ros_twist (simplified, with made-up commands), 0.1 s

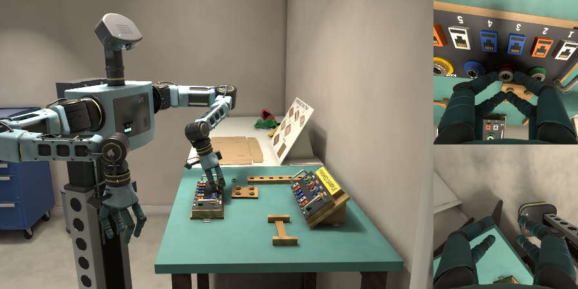R 364 -390 111, 0 0 -100, -99 11 0, 38, tips 18 -27 131, 19 27 131, -19 26 131, -19 -26 131. L 386 123 57, 29 16 -94, -50 87 -1, 20, tips 19 18 130, 19 -18 131, -19 -6 127, -19 7 127. Base. Camera 951 -1045 561, -42 87 -26, 90 43 -3

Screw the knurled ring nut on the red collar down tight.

right_twist: {linear: {x: 0.000, y: 0.000, z: 0.000}, angular: {x: 0.00, y: 0.00, z: 0.00}}
right_gripper: {position: 0.038}
right_thumb: {thumb_x: 0.000, thumb_y: 0.000, thumb_z: 0.000}
right_index: {index_x: 0.000, index_y: 0.000, index_z: 0.000}
right_middle: {middle_x: 0.000, middle_y: 0.000, middle_z: 0.000}
right_ring: {ring_x: 0.000, ring_y: 0.000, ring_z: 0.000}
left_twist: {linear: {x: 0.002, y: -0.004, z: 0.001}, angular: {x: 0.00, y: 0.00, z: -0.43}}
left_gripper: {position: 0.024}
left_thumb: {thumb_x: 0.001, thumb_y: 0.018, thumb_z: 0.000}
left_index: {index_x: 0.000, index_y: -0.029, index_z: 0.001}
left_middle: {middle_x: 0.000, middle_y: -0.017, middle_z: 0.000}
left_ring: {ring_x: 0.000, ring_y: 0.027, ring_z: 0.001}
cmd_vel: {linear: {x: 0.000, y: 0.000}, angular: {z: 0.00}}
